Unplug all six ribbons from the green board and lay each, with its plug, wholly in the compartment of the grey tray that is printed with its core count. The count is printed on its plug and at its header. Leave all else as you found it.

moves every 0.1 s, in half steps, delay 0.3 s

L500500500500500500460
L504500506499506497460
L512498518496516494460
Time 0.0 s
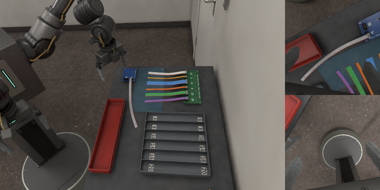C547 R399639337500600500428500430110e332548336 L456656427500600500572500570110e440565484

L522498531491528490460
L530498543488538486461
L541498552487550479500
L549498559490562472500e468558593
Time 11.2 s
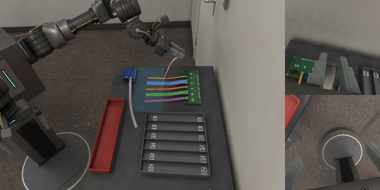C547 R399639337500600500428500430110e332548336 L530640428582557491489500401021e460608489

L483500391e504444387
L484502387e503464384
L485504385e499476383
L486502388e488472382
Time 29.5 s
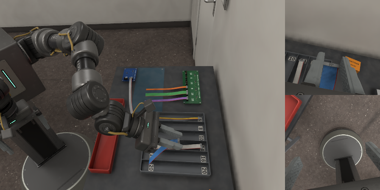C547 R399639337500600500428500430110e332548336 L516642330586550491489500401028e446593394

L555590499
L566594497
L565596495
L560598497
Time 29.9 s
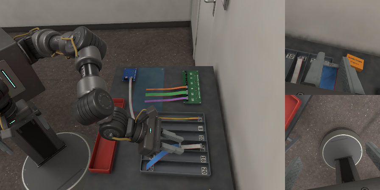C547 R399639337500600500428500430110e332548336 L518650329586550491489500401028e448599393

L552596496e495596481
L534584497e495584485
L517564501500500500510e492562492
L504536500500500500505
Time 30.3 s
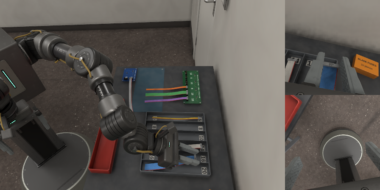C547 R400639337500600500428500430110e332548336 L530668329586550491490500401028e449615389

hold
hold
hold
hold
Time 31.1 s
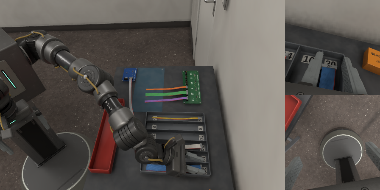C547 R399639337500600500428500430110e332549336 L536684328586550491490500401033e447629386

L502490614
L502500620500500506500
L500504619501500507500
L498502618
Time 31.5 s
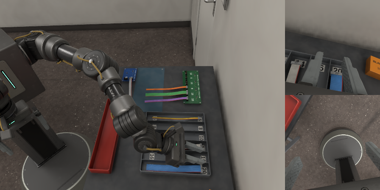C547 R399639337500600500428500430110e332549336 L536676336586550491490500401031e455618397

L498502618500500504500
L500504619500500506500
L502504620501500507500
L500504619501500507500e509506623
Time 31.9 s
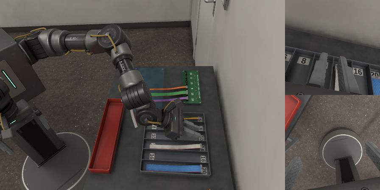C547 R399639337500600500428500430110e332549336 L537676360584553491489500401019e466611422

L500502615
L500502619500498504500
L501502617500500504500
L502502616501500507500
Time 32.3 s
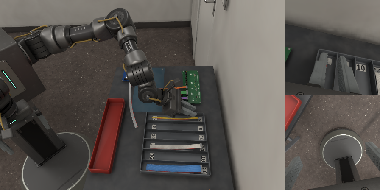C547 R400639337500600500428500430110e332549336 L537676384582557491489500401019e470610447

L500506615
L500512610500500504500
L499524591
L500534563
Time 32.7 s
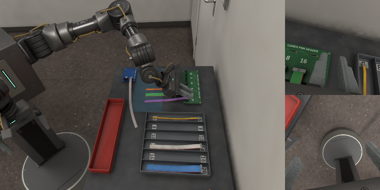C547 R399639337500600500428500430110e332548336 L538676408580560491489500401019e467613472

L500534530
L500530511
L500520500
L500514500
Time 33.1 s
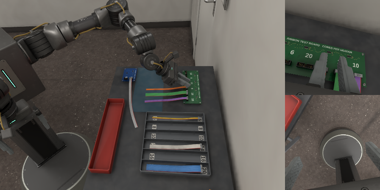C547 R399639337500600500428500430110e332548336 L538681427579561491489500401019e462618489

hold
L498502499
hold
hold
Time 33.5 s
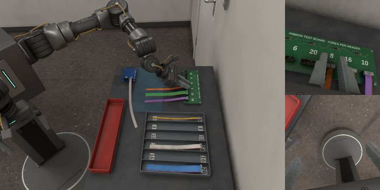C547 R399639337500600500428500430110e332548336 L538686428579561491489500401019e461620490

hold
hold
L500500500500500500481
hold
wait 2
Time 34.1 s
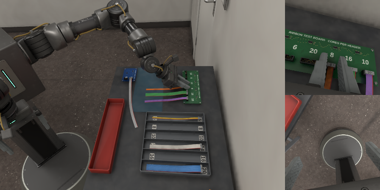C547 R399639337500600500428500430110e332548336 L538686428579561491489500401019e461620490

L500498500
L500488500
L500478500
L500464500
L497452501
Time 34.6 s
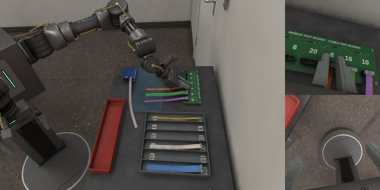C547 R399639337500600500428500430110e332548336 L538686428579561491489500401013e461620490

L491438501
L489416500
L485398500
L482386501
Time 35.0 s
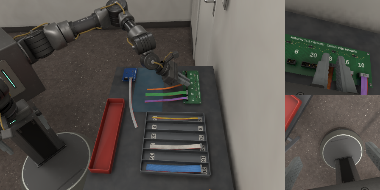C547 R399639337500600500428500430110e332548336 L538680428579561491489500401013e461619491

L479382493
L478386480
L476406449e512428444
L476430418e513406417
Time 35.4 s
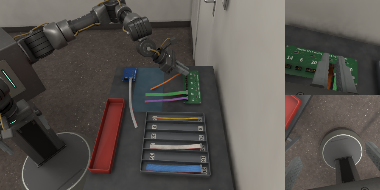C547 R400639337500600500428500430110e332548336 L535661428579561491489499401013e460615493

L476460397e513410401
L476484386502500501500e511424390
L476500382e508436382
L478506382e504452380
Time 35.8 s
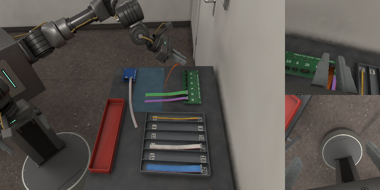C547 R400639337500600500428500430110e332548336 L530642419579561491489499401013e461601483

R500500500 L477506384499500502500e502468380
L478504387e498480384
L480502403
L486502425
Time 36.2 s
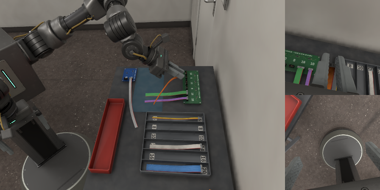C547 R399639337500600500428500430110e332548336 L525641396579561492489500401013e462588460

L493502460500500500500
hold
hold
hold
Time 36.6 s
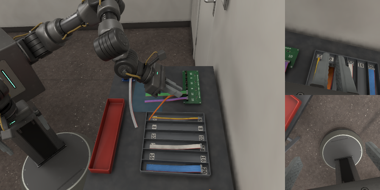C547 R399639337500600500428500430110e332548336 L521642376578562492490500401013e461585440

L498498499
hold
hold
L498498499
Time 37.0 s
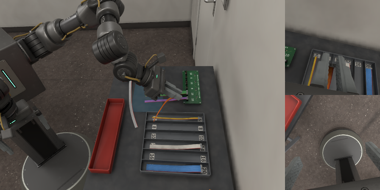C547 R399639337500600500428500430110e332548336 L521642374578562492490500401013e461585438

hold
hold
hold
L500522500
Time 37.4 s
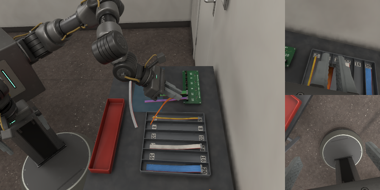C547 R399639337500600500428500430110e332548336 L521642374578562492490500401013e461585438

L506546500
L527568498
L547576496498500499500
L561582495
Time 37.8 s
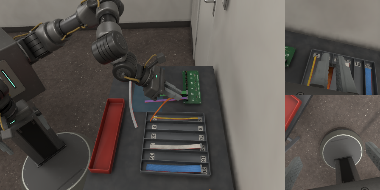C547 R399639337500600500428500430110e332548336 L520642374578562492490500401013e461585437

L565582495
L563584494e518566488
L556586495e516568487
L545586497
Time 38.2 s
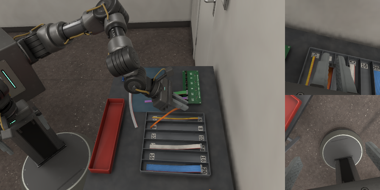C547 R399639337500600500428500430110e332548336 L528658373578562492490500401013e465595435

L532580496
L519562497
L507542499499500497510
L500520500501500498504
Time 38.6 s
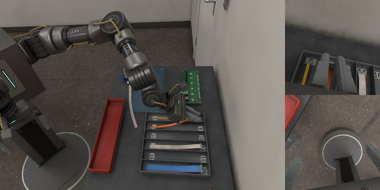C547 R399639337500600500428500430110e332548336 L540675372578562492490500401013e468608432

L498508499
hold
hold
hold
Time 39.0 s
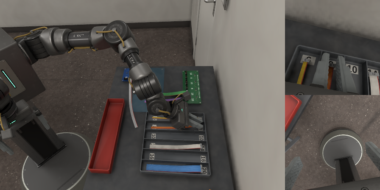C547 R400639337500600500428500430110e332548336 L542685372579561492490500400013e468614430

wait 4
L501500503
hold
hold
hold
L498474499
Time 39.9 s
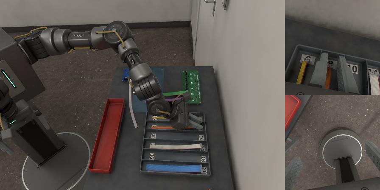C547 R399639337500600500428500430110e332548336 L542685372579561492490500401017e468615430

L498452506
L494448536
L490464572499500502512
L487482599e505492613
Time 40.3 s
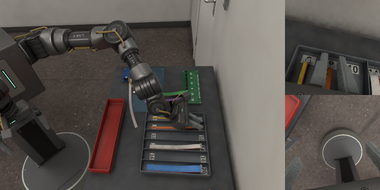C547 R400639337500600500428500430110e332548336 L542684372579561492490501401017e468614430

L487494609e500506624
L487502614e494512623
L486504611500502500500e487510620
L483508608
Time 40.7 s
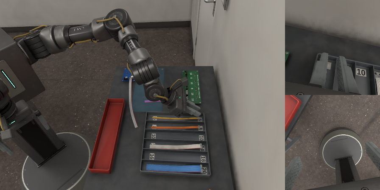C547 R399639337500600500428500430110e332548336 L541676384578562492490500401021e469609445

L484514602
L489526584
L493534558e484538560
L497534527
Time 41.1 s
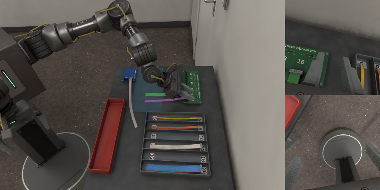C547 R399639337500600500428500430110e332549336 L538677406578562491489500401029e468612469

L498530510
L500520500
L500514500
hold
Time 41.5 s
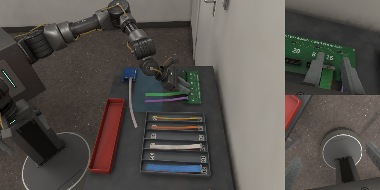C547 R399639337500600500428500430110e332548336 L537683419578562491489500401029e464618483

hold
hold
hold
L498500499500500500471
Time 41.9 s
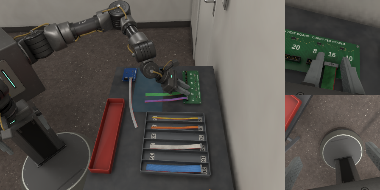C547 R399639337500600500428500430110e332548336 L537686419578562491489500401029e465619483

hold
hold
hold
hold
hold
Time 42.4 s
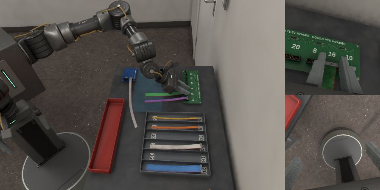C547 R399639337500600500428500430110e332548336 L537686419578562491489500401024e465619483

L500494500
L500484500
L500470500
L498458499
L494432500
L487416501
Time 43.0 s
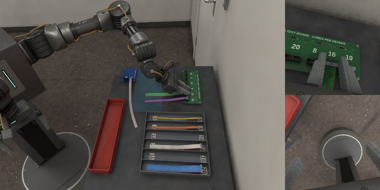C547 R400639337500600500428500430110e332548336 L537686419577563491489500401023e465619483

L487404501
L487394501e493458501
L484384496e494450493
L479380487e497444481
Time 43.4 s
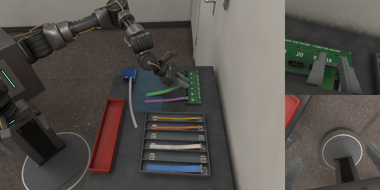C547 R399639337500600500428500430110e332548336 L535672420578562491489500401023e464616484

L476396464e500430459
L476416432e501412429
L478446406e504416406
L480474388e506434392
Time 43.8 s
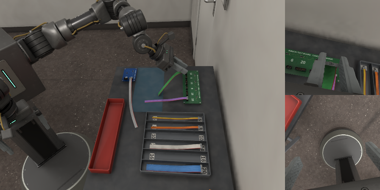C547 R399639337500600500428500430110e332548336 L532649418578562490488499401023e462607484

L479494383e502444382
L481502384e496454379
L482500382
L482502382
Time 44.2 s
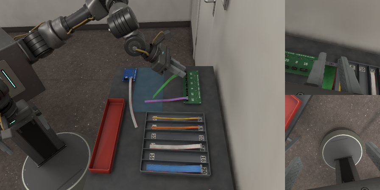C547 R399639337500600500428500430110e332548336 L528640402578562491489500401023e463592467

L480504381
L480504381
L480502381
L482502382
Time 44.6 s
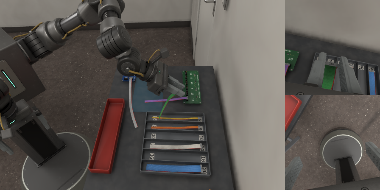C547 R399639337500600500428500430110e332548336 L523641375578562492489500401023e461585442

L483502395499500497500
L486502414
L491500444
L496500474500500500500
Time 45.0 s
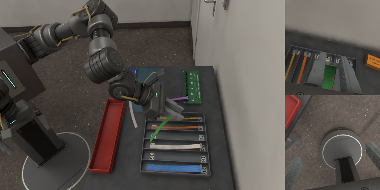C547 R399639337500600500428500430110e332548336 L519641351578562492489500401023e456586418

hold
hold
hold
hold
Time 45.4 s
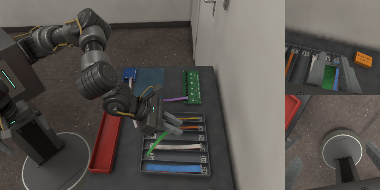C547 R399639337500600500428500430110e332548336 L517642341578561492490500401023e451588405

L503524499e502508496
L511552500e509524495
L535576499e515546489
L561586495
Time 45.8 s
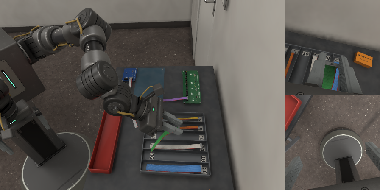C547 R399639337500600500428500430110e332548336 L517642341578561492489500401023e451588405

L572594493
L568594492e516588478
L561596493
L554596496
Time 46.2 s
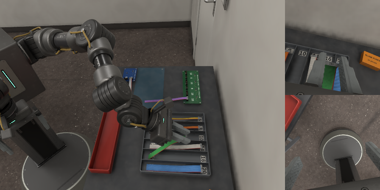C547 R399639337500600500428500430110e332549336 L523655341578562492490500401023e454597403

L536586498
L519564497498500499510
L505534498498500499505
L500512500
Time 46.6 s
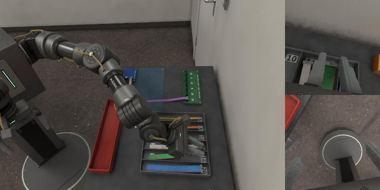C547 R399639337500600500428500430110e332548336 L536675339578562492490500401023e455615397

hold
hold
hold
L500476500
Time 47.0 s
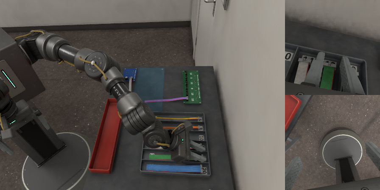C547 R399639337500600500428500430110e332548336 L539684339578562492490499401028e454622395

L501454509
L497452544
L495470580502500501493
L495488606
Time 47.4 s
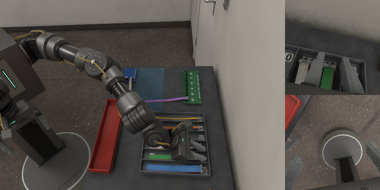C547 R400639337500600500428500430110e332548336 L539681339578561491490499401028e455621396

L495498611
L494502612
L493502610e527494622
L492502612500500500500
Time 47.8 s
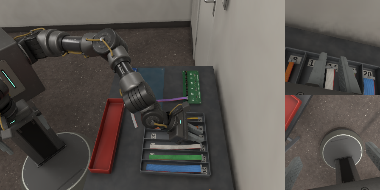C547 R399639337500600500428500430110e332548336 L538676355578562492490500401021e462611412

L494502612
L494504612
L494504612
L494508608e493520616
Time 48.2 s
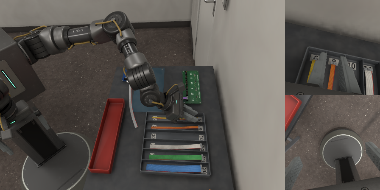C547 R399639337500600500428500430110e332549336 L537676375578561492490500401021e469609436

L494512604e488528612
L495524585
L497532559
L497534527
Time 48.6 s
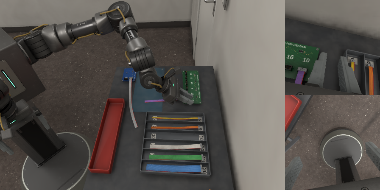C547 R399639337500600500428500430110e332549336 L537677400578561492490500401021e469610460

L499530508
L500522500
L500514500
hold
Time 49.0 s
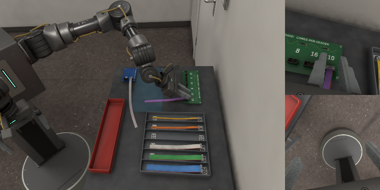C547 R399639337500600500428500430110e332548336 L536683411578562492490500401021e467615473

hold
hold
L498502499
L496502498500502500479
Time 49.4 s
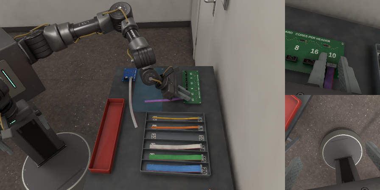C547 R399639337500600500428500430110e332548336 L536686411578562492490500401021e467617473

hold
L500500500500500500500
hold
hold
hold
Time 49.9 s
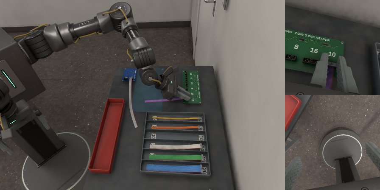C547 R399639337500600500428500430110e332548336 L536686410578562491489500401016e467617473

L500490500
L500478500
L498468499
L498454499
L493440501
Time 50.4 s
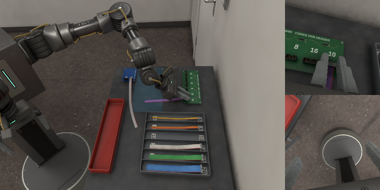C547 R400639337500600500428500430110e332548336 L536686410578562492489500401016e467617473

L491428501
L487408499e491458505
L485396500e491452501
L481386499e490448498
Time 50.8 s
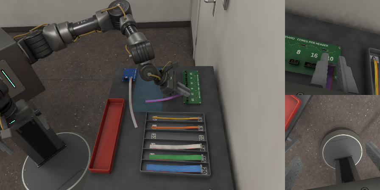C547 R399639337500600500428500430110e332548336 L535678411578561491489500401016e467614475

L480390492e491450490
L479398467e492436466
L478418443e493424439
L476444416e491418412
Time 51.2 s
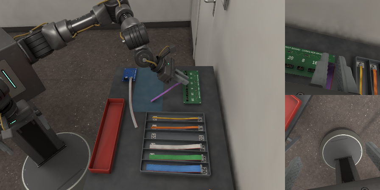C547 R399639337500600500428500430110e332548336 L532658411578561491489500401016e465606476

L474470400e493436397
L476490392e497460388
L476502390e497476388
L478506391
